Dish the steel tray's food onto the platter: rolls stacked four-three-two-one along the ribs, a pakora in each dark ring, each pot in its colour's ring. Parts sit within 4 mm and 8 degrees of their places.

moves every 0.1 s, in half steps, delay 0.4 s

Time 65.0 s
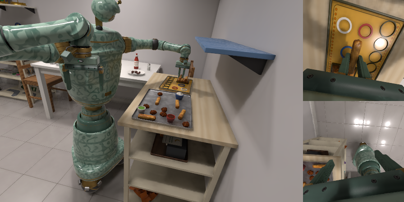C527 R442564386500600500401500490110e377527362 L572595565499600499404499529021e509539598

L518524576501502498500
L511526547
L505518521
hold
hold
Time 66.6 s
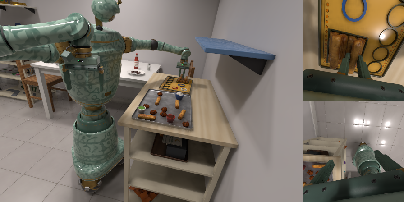C527 R442564386500600499401500490110e377527362 L578605591500600500404500530021e507541600

hold
hold
L497478500
L495458494
L483450461500498500500
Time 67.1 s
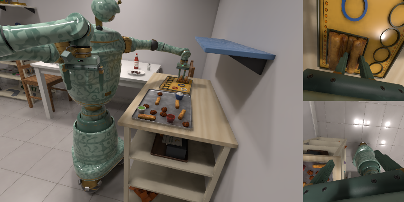C527 R442564386500600499401500490110e377527362 L578606590500600500404500530031e507541600

L470458425500498500540
L459476402500496500540
L454492395499496502540
L453502393499496502540
L453504393499498502532
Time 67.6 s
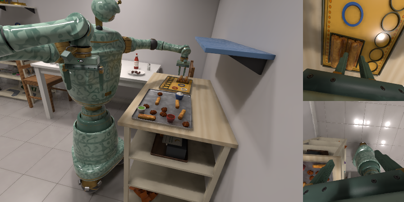C527 R442564386500600499401500490110e377527362 L573596580500600500404500528045e505539602

L452502391500498500500
L452502391500496500500
L452504391e530502472
L453504389499496502500e535502464
L453502389e541502456
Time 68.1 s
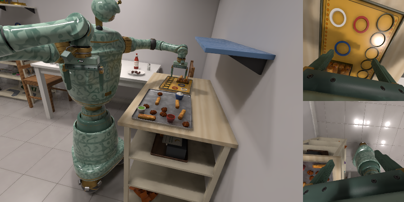C527 R442564386500600499401499490110e377527362 L563597555500600501403500526103e507540600

L454502392499498502500e543504449
L454502392498498499500
L453502393498496499500
L451502392
L454502392499496502500
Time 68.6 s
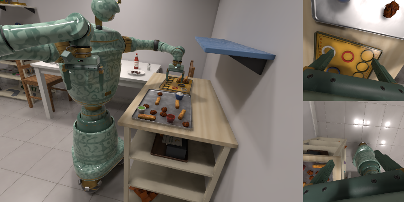C527 R442564386500600499401499490110e377527362 L550597524500600501403500523103e516541590

L454502392
L454502395
L454500392498498499500
L454500392498496499500
L453502393500496500500
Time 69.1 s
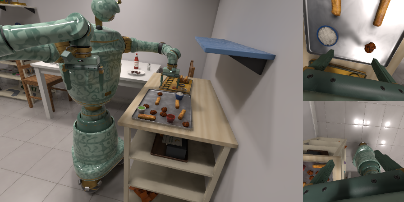C527 R442564386500600499401499490110e377527362 L539598499500600500402500520103e527543570

L453502393500496500500
L454502392
L454500392498498499500
L454502392497496500500
L454502392
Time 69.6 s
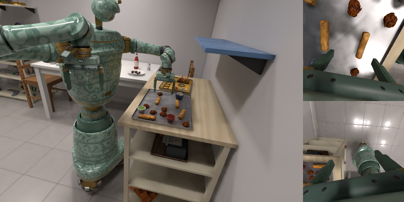C527 R442564386500600499401499490110e377527362 L526599471500600501401500517103e532546542

L454502395498498499500
L454502395498498499500
L456508396498496499500e449510398
L459516402
L470528428498498499500
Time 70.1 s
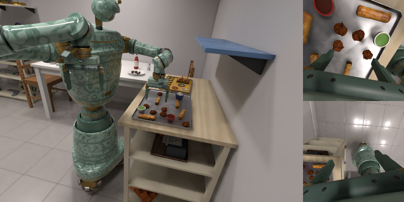C527 R442564386500600499401499490110e377527362 L514600443500600501401499514103e527546513

L484532460
L496524485
hold
hold
L500498500
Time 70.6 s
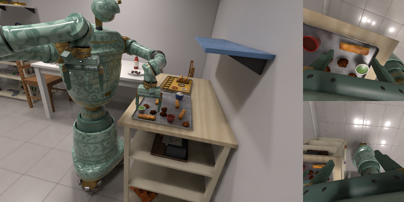C527 R442564386500600499401500490110e377527362 L505605422500600501401500512103e514549493

L500500500
L500510500
L500522500500502500500
L500530500
L500532500500502500497
L500524500500500500496
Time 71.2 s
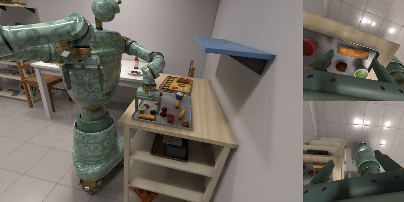C527 R442564386500600500401500490110e377527362 L505607421500600500401500512103e514551493

L500510500500500500497
hold
L499500502498500499497
hold
L499500502500500500497
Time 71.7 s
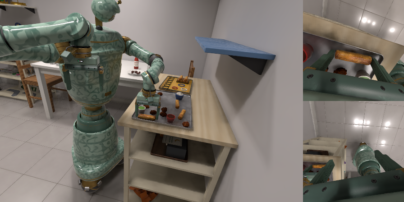C527 R442564386500600500401500490110e377527362 L505613421500600500401500513097e513554492

hold
hold
L499480502500500500497
L501458506
L509430519500496500500
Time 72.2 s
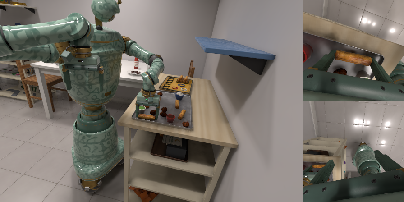C527 R442564386500600500401500490110e377527362 L505613421500600500401500513092e513554492

L517418539500490500497
L530432565500484500500e545470561
L541456588500478500500e552488583
L547480599502476501497e550500596
L547492604502476501500e545504600
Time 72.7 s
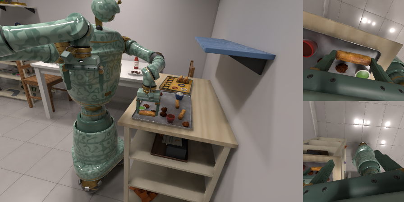C527 R442564386500600500401500490110e377527362 L506603423500600500401500511089e517547496

L548498605502476501500e537508604
L547500607502474501500
L547500607502474501497
L548500605502474501496
L548500605500476500500
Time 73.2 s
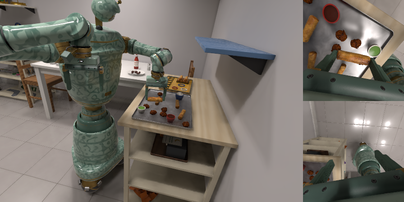C527 R442564386500600500401500490110e377527362 L518595449500600499400500490085e529546520

L547500604500476500500
L547500604502474501500
L547500604502474501500
L547500604503476500500
L547500604503476500497
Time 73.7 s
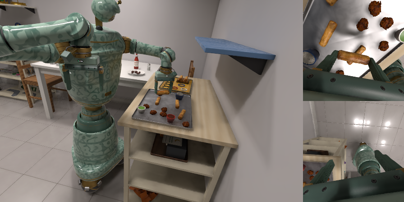C527 R442564386500600500401500490110e377527362 L531595476500600499405500468082e532547548

L547500604502476501496
L547500604500474500508
L546498601500476500508
L546498601501476498500
L548498602501476498500
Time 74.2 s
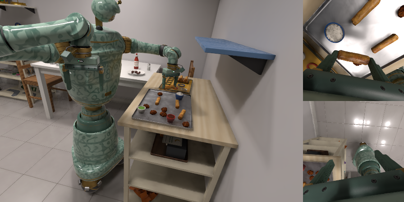C527 R442564386500600500401500490110e377527362 L543596503499600500415499448080e526545572

L547500604500474500500
L547500604500474500500
L547500604502476501500
L547498604503476500500
L546498601501476498500
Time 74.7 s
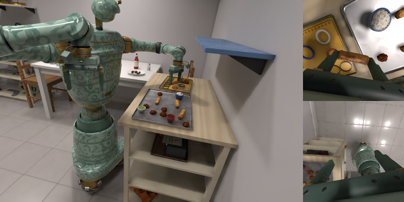C527 R442564386500600500401500490110e377527362 L555595526500600499427500432080e517543590

L548500602501474498500
L546500601501476498500
L546498601501476498500
L546498601500476500500
L546500601500476500500
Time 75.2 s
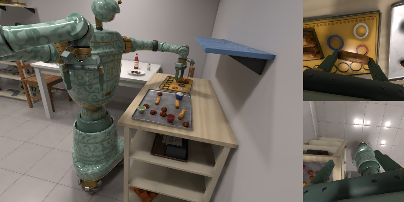C527 R442564386500600500401500490110e377527362 L567595553500600499444499417080e510541598

L545502595501476498500
L536508574501482498500
L523510548503488500500
L513508524
hold
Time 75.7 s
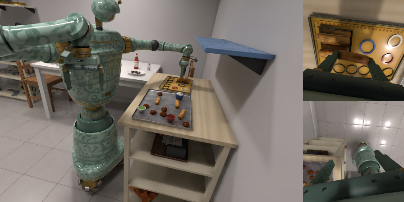C527 R442564386500600500401500490110e377527362 L579596580499600499463499407080e510541597

hold
L498498499
L497500500
L497510500
L497522500
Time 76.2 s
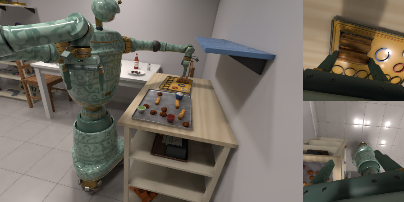C527 R442564386500600499401500490110e377527362 L584598589500600500471500404080e512542595

L497530500
L498530499498500499500
L498522499
L500512500500500500522
L499504502
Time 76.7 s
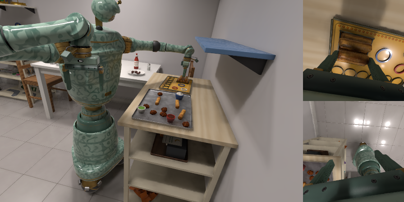C527 R442564386500600499401500490110e377527362 L583601589500600500470500404080e512543595

hold
hold
hold
hold
L500480497
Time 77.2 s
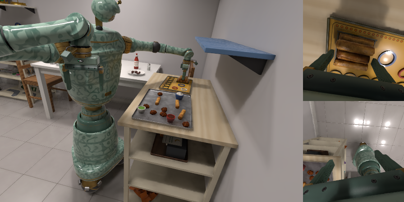C527 R442564386500600500401500490110e377527362 L583605589500600500470500404102e512544595

L497464490
L488460458500498500500
L479466422500496500500
L475480399500496500500
L474490394500496500500
L473498393500496500500
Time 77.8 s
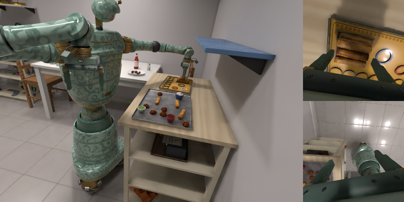C527 R442564386500600499401500490110e377527362 L582599585500600500471500404102e511543596

L471498392500496500500
L472498390499496502500
L474498391497496500500
L473498393498496499500
L472500394500496500500e530504457
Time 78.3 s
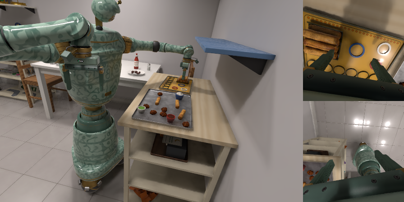C527 R442564386500600499401499490110e377527362 L576597558500600501475501403102e513543594

L473498393499496502500
L474498391499496502500
L474500391500496500500
L473498393500496500500
L471496392498496499500
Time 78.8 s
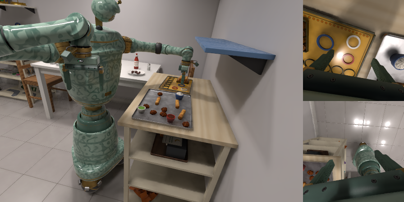C527 R442564386500600499401500490110e377527362 L568596527500600500479500402102e520545584

L473496393498496499500
L473498393500496500500
L473500393500496500500
L473500393500496500500
L473502393498496499500
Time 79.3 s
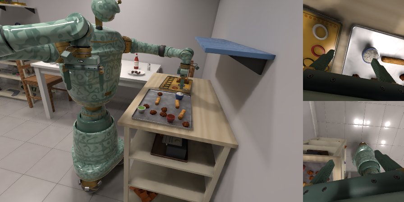C527 R442564386500600499401500490110e377527362 L561596499500600500483500402102e528548566

L475518399498496499500
L478536413498496499500
L486544444
L494542474
L499526494
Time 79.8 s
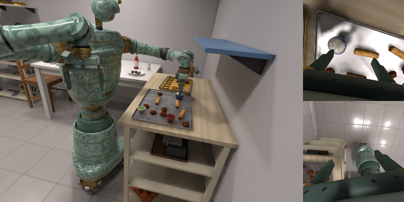C527 R442564386500600499401500490110e377527362 L555598474500600500486500401102e532550542

L497510500
hold
hold
L498506503
L497514505
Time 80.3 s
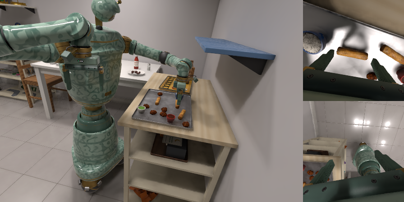C527 R442564386500600499401500490110e377527362 L553606466500600500487500401102e531554535

L497530505
L498540503502500501497
L497532500
L500514500
L500502500498500499497
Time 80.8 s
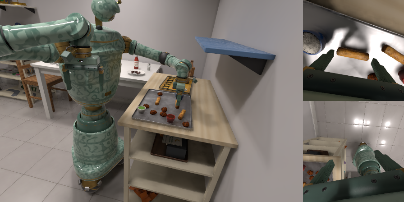C527 R442564386500600500401500490110e377527362 L552611467500600500487500401102e530556536

hold
L500498500500500500497
hold
L499500502500500500497
L499500502
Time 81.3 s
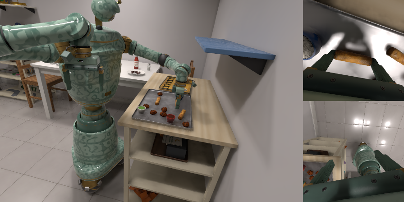C527 R442564386500600499401500490110e377527362 L552614467500600500487500401094e530559535

L499496502
L500480503500498500497
L501458506
L505430521500500500500
L508412537500502500497
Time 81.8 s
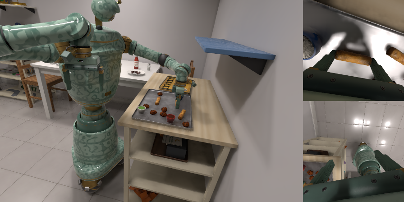C527 R442564386500600500401500490110e377527362 L552614467500600500487500401091e530559535

L517418563500504500500
L523436582e504468571
L529460598499504502497
L530476607502504501500
L531490610502504501500
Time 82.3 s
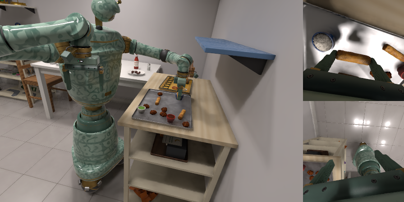C527 R442564386500600500401500490110e377527362 L554597474500600500486500401087e532549543

L528500610500504500500
L528506610500506500497
L528506610502504501496
L529504608502504501500
L529504608500504500500
